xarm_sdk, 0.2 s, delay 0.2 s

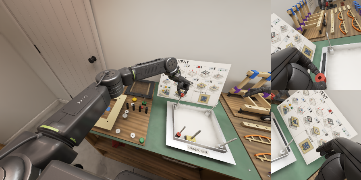R 519 -436 226, 0 0 -100, 90 44 0, 81, tips 13 -10 103, 18 89 104, 3 90 105, -11 90 102, -24 88 86. L 562 -146 169, -31 -17 -94, -50 87 1, 7, tips 14 -25 104, 14 -51 106, 6 -38 53, -8 -36 47, -18 -35 42. Base. Camera 135 19 541, 71 19 -68, 26 -97 0
right.set_servo_cartesian([518.5, -436.5, 226.1, 179.9, -0.1, 115.8])
right.set_gripper_position(850)
right.move_thumb(12.6, -10.4, 103.3)
right.move_index(17.7, 89.0, 104.3)
right.move_middle(3.3, 89.7, 105.3)
right.move_ring(-10.5, 90.0, 102.2)
right.move_little(-23.7, 87.9, 85.7)
left.set_servo_cartesian([562.4, -146.0, 168.7, 179.6, -20.6, -150.1])
left.set_gripper_position(72)
left.move_thumb(14.0, -25.1, 104.2)
left.move_index(13.6, -51.3, 105.8)
left.move_middle(5.7, -37.6, 53.0)
left.move_ring(-8.1, -35.6, 47.0)
left.move_little(-18.5, -35.4, 42.3)
base.move(0.0, 0.0, 0.0)

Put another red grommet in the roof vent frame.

right.set_servo_cartesian([518.4, -436.6, 226.1, 179.9, -0.1, 115.8])
right.move_thumb(12.5, -10.3, 103.3)
right.move_index(17.8, 89.0, 104.3)
right.move_ring(-10.6, 89.9, 102.2)
right.move_little(-23.7, 87.8, 85.8)
left.set_servo_cartesian([562.7, -146.7, 160.2, 178.5, -20.4, -149.7])
left.set_gripper_position(0)
left.move_thumb(15.6, -37.1, 100.4)
left.move_index(14.6, -39.1, 101.4)
left.move_middle(5.7, -37.6, 52.9)
left.move_ring(-8.3, -34.8, 47.8)
left.move_little(-18.2, -35.4, 42.2)
